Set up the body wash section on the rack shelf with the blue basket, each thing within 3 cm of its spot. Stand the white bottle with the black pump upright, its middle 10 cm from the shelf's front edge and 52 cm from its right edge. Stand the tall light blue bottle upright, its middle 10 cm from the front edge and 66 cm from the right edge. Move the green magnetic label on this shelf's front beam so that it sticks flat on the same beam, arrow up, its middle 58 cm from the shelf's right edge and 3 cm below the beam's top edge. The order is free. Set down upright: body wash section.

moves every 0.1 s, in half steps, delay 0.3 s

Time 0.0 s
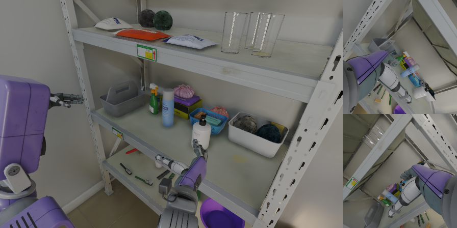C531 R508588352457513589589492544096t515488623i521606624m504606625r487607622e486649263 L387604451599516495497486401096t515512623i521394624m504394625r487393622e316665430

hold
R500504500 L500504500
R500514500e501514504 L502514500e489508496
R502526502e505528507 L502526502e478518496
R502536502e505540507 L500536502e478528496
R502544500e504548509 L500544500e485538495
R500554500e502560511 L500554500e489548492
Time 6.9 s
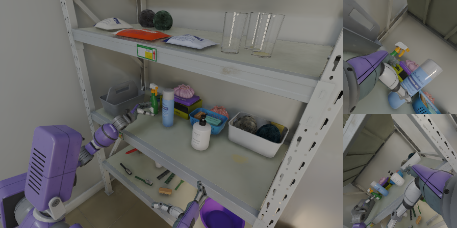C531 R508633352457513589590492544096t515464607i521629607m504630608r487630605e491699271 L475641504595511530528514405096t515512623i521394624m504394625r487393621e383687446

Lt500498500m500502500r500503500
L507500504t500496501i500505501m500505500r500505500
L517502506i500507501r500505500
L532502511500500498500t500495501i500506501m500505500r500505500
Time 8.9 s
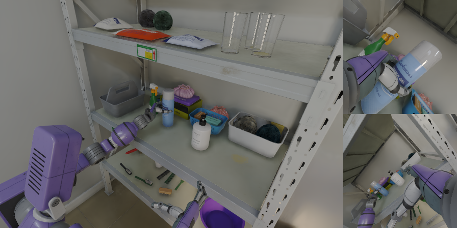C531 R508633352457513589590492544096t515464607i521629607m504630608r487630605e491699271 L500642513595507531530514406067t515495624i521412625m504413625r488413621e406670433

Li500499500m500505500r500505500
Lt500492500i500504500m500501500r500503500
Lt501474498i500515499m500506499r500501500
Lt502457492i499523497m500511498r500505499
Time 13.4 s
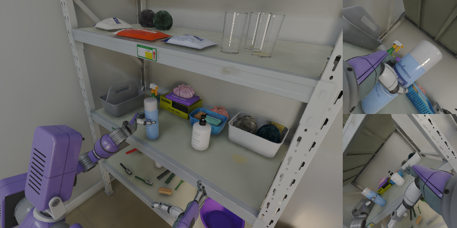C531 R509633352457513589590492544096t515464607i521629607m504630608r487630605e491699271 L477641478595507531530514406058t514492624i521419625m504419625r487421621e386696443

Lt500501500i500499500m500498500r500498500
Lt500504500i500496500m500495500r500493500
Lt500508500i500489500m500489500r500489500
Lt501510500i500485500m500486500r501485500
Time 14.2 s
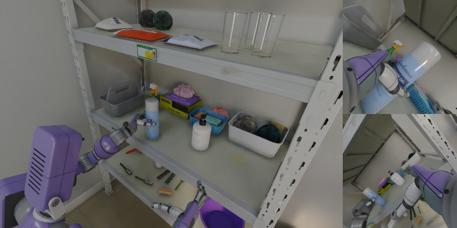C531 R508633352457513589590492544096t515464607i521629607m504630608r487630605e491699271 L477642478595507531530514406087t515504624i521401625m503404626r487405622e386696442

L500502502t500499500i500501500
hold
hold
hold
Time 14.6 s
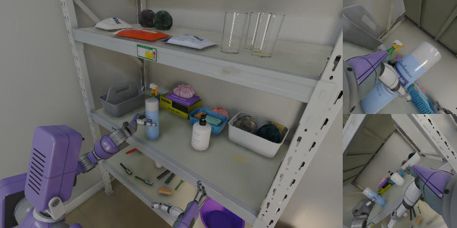C531 R508633352457513589590492544096t515464607i521629607m504630608r487630605e491699271 L477642478595507531530514406095t515509624i521399626m503399626r487398622e386696442

R507504514504498503500t500503502i500497502m500497502r500497502 L492500498
R518508532509496508500t500505504i500495504m500495504r500495504 L481498494
R532516560517494516500t500504504i500495504m500495504 L466498489
R544522585524492521500t500503503i500496503m500496504r500496504 L450496484e465506513
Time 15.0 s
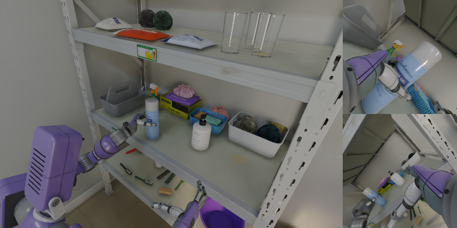C531 R509633352457513589590492544096t515464607i521629607m504630608r487630605e491699271 L477642478595507531530514406094t515508624i521399625m503398626r487398622e386697442

R552526603530490525500t500502503i500496504m500496504r500496504 L439496481e456506515
R558528614531490527500t500503502m500496503r500496504e523498537 L431496479e454508513
R562528615528494524500t500503502i500497503r500497502e532500562 L426496481e450510512
R560522615519498518500i500499500m500499500e538504583 L426498485e447510511
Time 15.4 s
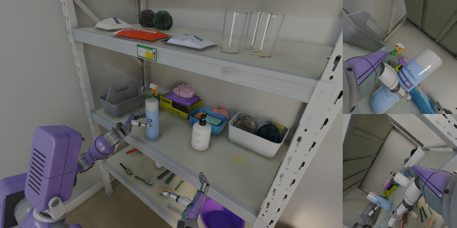C531 R516637366452496587588497548096t515469611i521624612m504624614r487625610e492700273 L468642475595507532530514406094t515508624i521399625m503398626r487398622e381698444

R553510619503508507500t500505503i500495502m500497501e541482590 L425500488e445510509
R545496618483518492500t500499500i500499500m500500501e541456588 L434502494e448508505
R540484611466526479500t500503501i500498501m500499500e538436592 L451500498
R540476611453534472500t500512505i500494503m500497501e531428605 L469502500
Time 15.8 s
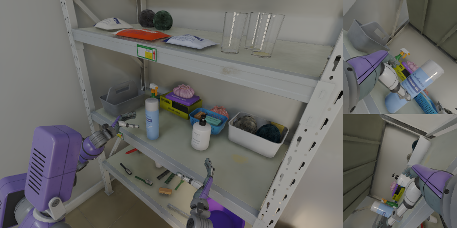C531 R528641391450474583585502552096t515472614i521620615m504621616r487621612e498700286 L452641471595507531530514406094t515508624i521399625m503398626r487398622e371700447

R540472612449538469500t500500499i500502500m500501500 L486502499
R536470614450538467500t500496498
R531472605451536469500
R528474594457532473500i500501499
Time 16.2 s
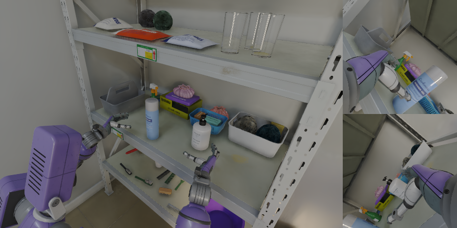C531 R537639415465504594594499535096t515480617i521615617m504618617r487621612e506689307 L443642470595507531530514406094t515508624i521399625m503398626r487398622e362702447

R519480567468524479500
R511488543479516485500
R506494520
R503496507496504497500
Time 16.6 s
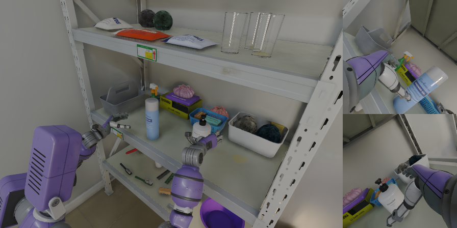C531 R545636437493542590598485515096t515473614i521620615m504621617r487621612e503669336 L443642470595507531530514406094t515508624i521399625m503398626r487398622e361702447

hold
hold
R500504508t500503502i500497502m500497502r500498502
R500510518t500505503i500495503m500494503r500496503 L500500500
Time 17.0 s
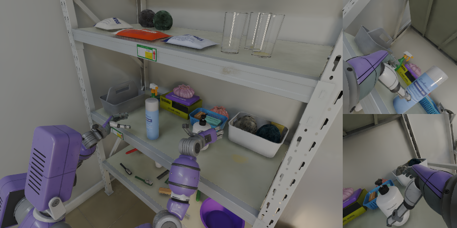C531 R546635440498547588598483512096t515473614i521620615m504621617r487621612e501666340 L443641470595507531530514406094t515508624i521399625m503398626r487398622e361702447

R501518535i500495504m500494504r500495503
R503524546t500503502i500496503m500495503r500495503
R503530556i500496502m500497502r500496503
R502532558t500501501i500495503m500496503r500496503
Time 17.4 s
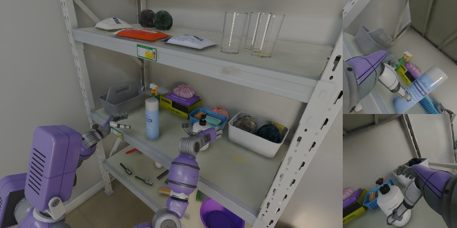C531 R546636443498546589598483512096t515477616i521616617m504617619r488618615e501666341 L443641470595507531530514406094t515508624i521399625m503398626r487398622e361702447

R501530555t500503501m500497502r500496503
R500524547t500503502
R500520541t500503502
R499516533t500504503i500497502m500497502r500497501
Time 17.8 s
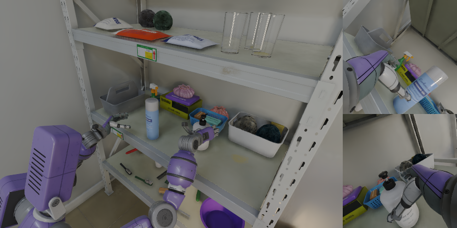C531 R546643454498547588598483512096t515479618i521612621m504612622r488613618e497666350 L443641470595507531530514406094t515508624i521399625m503398626r487398622e361702447

R499510522t500506503i500494503m500495502r500494502
R501506513t500506503m500495502
R501504506t501503501i500499501m500495501r500496501
Rm500496500r500494500
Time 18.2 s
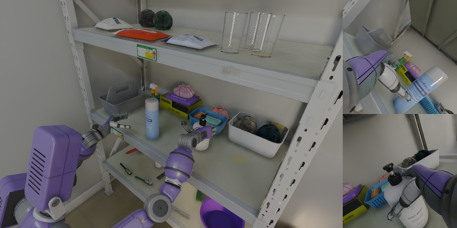C531 R546647462498547588598483512096t515483621i521609623m504609624r488610620e492664357 L443641470595507531530514406094t515508624i521399625m503398626r487398622e361702447

Rm500495500
Rm500495500r500495500
Rm500495500r500495500
Rm500495500r500494500
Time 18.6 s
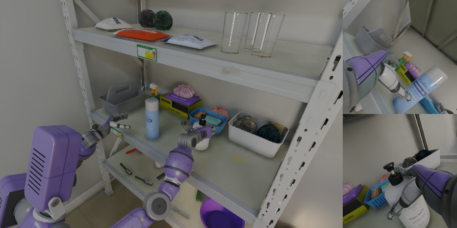C531 R546647463498546589598482511096t515484621i522608623m504602625r488601621e491664359 L442641470595507531530514406094t515508624i521399625m503398626r487398622e361702447

Rt500503501m500495500r500495500
Rt500511503i499493502m500498500r500501500
Rt500530505i499484504m500493500
Rt500547504i499474505m500487500
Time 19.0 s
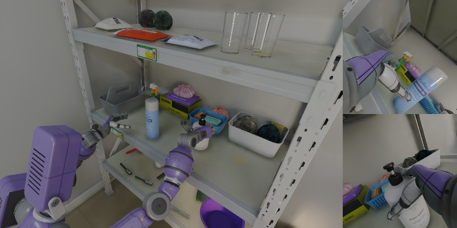C531 R546647463498546589598482511096t516483621i522608623m504598625r488596621e491664359 L442641470595507531530514406094t515508624i521399625m503398626r487398622e361702447

Rt500549502i498471505m500485500r500496501
Rm501484499r500495501
Ri497471505
Rm501484499
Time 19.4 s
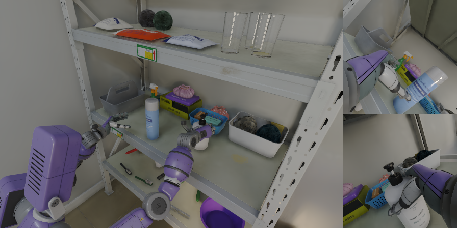C531 R546646463498546589598482511096t516490623i523605624m504597625r488597621e491664359 L442641470595507531530514406094t515508624i521399625m503398626r487398622e361702447

hold
hold
R500492498
R498476498
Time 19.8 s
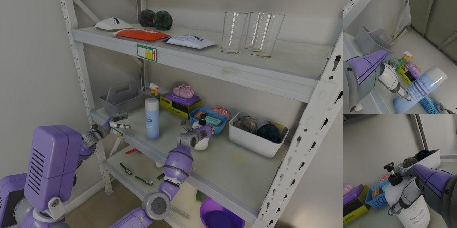C531 R546646463498546589598482511095t516491623i523604625m503597626r488595622e491664359 L442641470595507531530514406094t515508624i521399625m503398626r487398622e361702447

R495462497502500500500m502483499r501495500
R489454496
R489464494t506541500i497484502m504479498r501492500
R495482497
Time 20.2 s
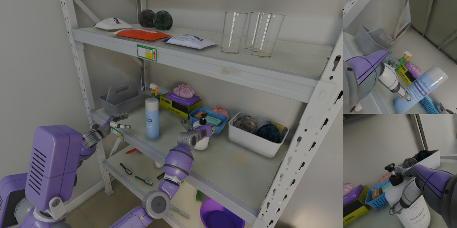C531 R546645463498547588598483511090t512494624i522599626m502598626r487596622e490662359 L443642471595507531530514406094t515508624i521399625m503398626r487398622e361702447

R501490496
Rt506541500i496485501r502495501
hold
R496494497t507541500r501494501
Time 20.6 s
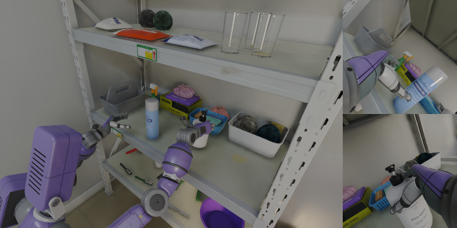C531 R545640463498546589598483511087t512495624i523595627m501598626r486596622e489659360 L443641470595507531530514406094t515508624i521399625m503398626r487398622e361702447

Ri495486501r501492500
R492496498
R484494497
R468494495m505480498r502495500
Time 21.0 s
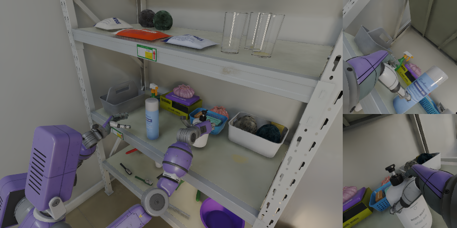C531 R545639463498546589598483511087t513494624i523595627m501598626r486595622e489659360 L443642470595507531530514406094t515508624i521399625m503398626r487398622e361702447

R452496494
R434498492
R422496492
R414496492
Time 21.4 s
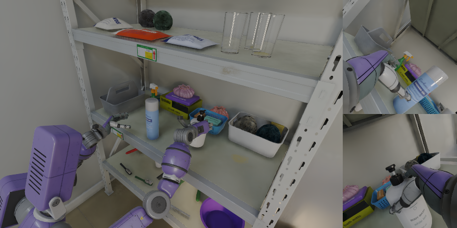C531 R539639463498545589598482511087t514494624i522595627m501598626r486595622e492662357 L443642470595507531530514406094t515508624i521399625m503398626r487398622e361702447

R412494492
R416498493e500518502
R420498494e497516505
R430502494i495487501e496508507
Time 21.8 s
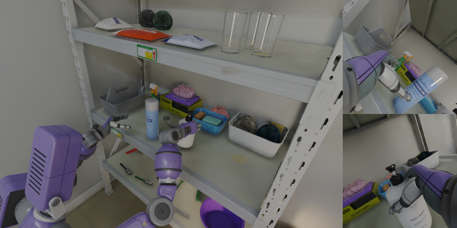C531 R522640461498545589598482511087t514494624i522595627m501598626r486595622e495666354 L443642470595507531530514406094t515508624i521399625m503398626r487398622e361702447

R446508495e500506502
R466514495e503508496
R482520496
R494518499
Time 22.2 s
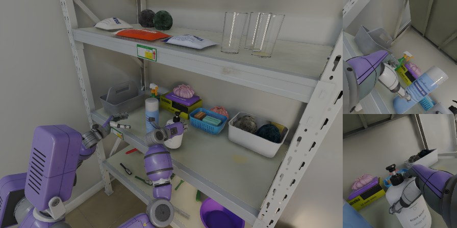C531 R507641460498546589598482511087t515494624i522595627m501598626r486595622e494669355 L443641470595507531530514406094t515508624i521399625m503398626r487398622e361702447

R498516500t504541500i495487501m506479498
R500520502t501521502i498494501m502489500r501498500
R502522502t499500500i499500500m499500500r499500500
Rt498500500i499501500m499501500r499501500
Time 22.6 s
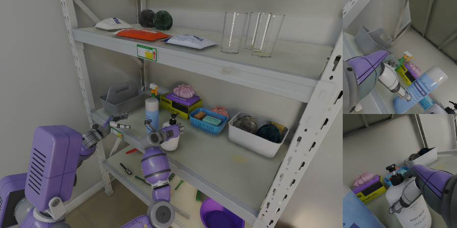C531 R505644460498545589598482511087t515494624i522595627m502598626r487595622e495671354 L443641470595507531530514406094t515508624i521399625m503398626r487398622e361702447

R507522506t498500500i498502499m500502500r500502500
Rt497500501i498503499m500502500r500503500
Rt497500500i498503499m500502500r500503500
Rt497494498i497516494m501509498r500513498
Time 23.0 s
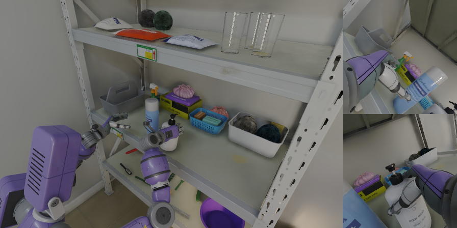C531 R504645459498545589598481511093t517490623i523596627m501599626r486596622e495672354 L442641470595507531530514406094t515508624i521399625m503398626r487398622e361702447

Rt497488493i497522488m502515494r501517495
Rt497488492i497522486r501515494
Rt497492493i499511491
Ri500501500m501502499
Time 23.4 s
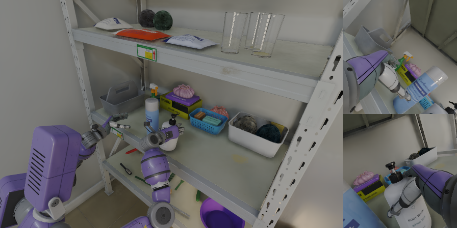C531 R504646460498545589598482511096t517483621i522606624m502606625r486605621e495672354 L442641470595507531530514406094t515508624i521399625m503398626r487398622e361702447

Rt501499498i501495504
Rt501499499i501494505
Rt503497498
Ri500499501 Li499499500m501507499r500502500
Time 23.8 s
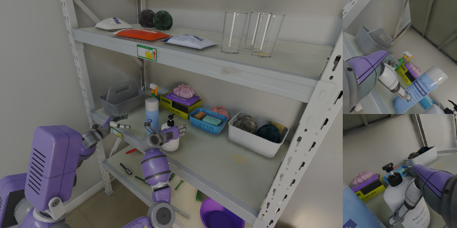C531 R505647460498546589598482511096t512476615i521619616m504615620r487616616e495673354 L443641470595507531530514406094t515508624i521399625m503398626r487398622e361702447

Rt500498498 Lt500502500i498498500m501529493r500519499
Rt506499499 Lt500503499i496497499m501551472r501549484
Rt503499499 Lt500504499i495497499m502546457r502556459
Rt507498499 Li498497499m499526462r502537447
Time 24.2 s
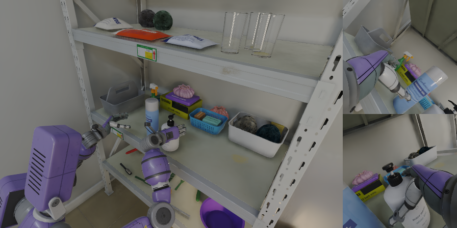C531 R505647460498546589598482511096t511474614i521615619m504615620r487616616e495673354 L443641470595507531530514406093t515508624i520397625m504403625r487400622e361702447

Rt499497498 Lm501509477
Rt503496498 Li499498499r501501484
Lm501500495
R502500500t502493497i500502498m500502498r500502499 Lt500497501i499502501
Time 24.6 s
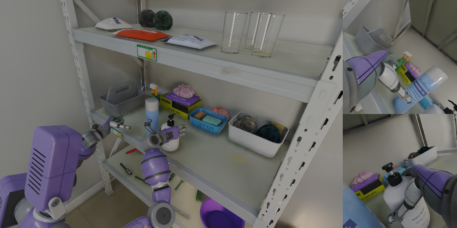C531 R505647460498546589598482511096t516478616i521616619m504615620r487616616e495673354 L443641470595507531530514406072t515512623i517395624m506456579r490460570e361702447

R502496492t503492497 L493504503508496500500t500492502i499508502
R500490480 L483508505518490500500t500489501i499513501
R502480462 L469516510533482501500t500488500i500511500
R501472445t499502501 L456524513545474501500t500491498i500507498
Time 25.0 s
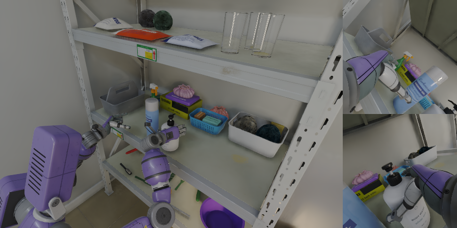C531 R505647459498546589598482511096t517474615i521617617m504617619r487618615e496673353 L442642471594506533531516406067t515509624i515398625m507456574r490460567e361702447

R500466431t497505503 L446536515556468506500t500491493i500508490e415540478
R499460424 L441544518563466511500t500489486i500511483e399534473
R500460422500500500500t497503502 L445556521563468521500t501488491i500508495r500500499e392520469
R502460421 L448570524560470535500t500485497i501512498m500500498r500500497e388502469
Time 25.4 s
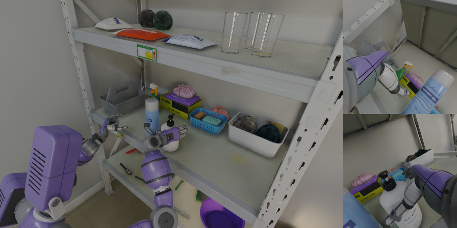C531 R505642450498546589598482511096t519472614i521618617m504617618r487618615e498672349 L434645473588497547544539419048t515496623i515411625m507456574r490460567e353707446

R503462427 L452580523553472548500t500499495i500501496m499500500r500500499e390478469
R500468439 L456588524548474555500t500494495i501506496m500500499e400462471
R499476455 L458590524545476558500t501486492i502513494m500500497r500500498e414454474
R499488473 L464584525540478555500t500503500i500497500m500500501r500500501e437456481
